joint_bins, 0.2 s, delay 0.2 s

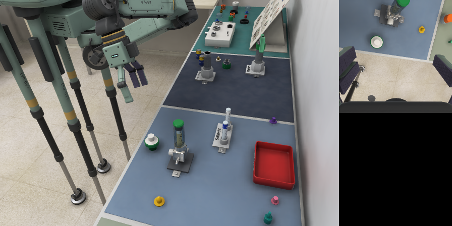R joints -29 109 55 124 75 103 58, 545 -232 241, 34 -13 -93, 32 -92 25, 120. Torso joints 618. Camera 923 -732 654, -38 68 -62, 90 43 -7

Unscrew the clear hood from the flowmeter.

123 124 131 126 128 127 168 255 128
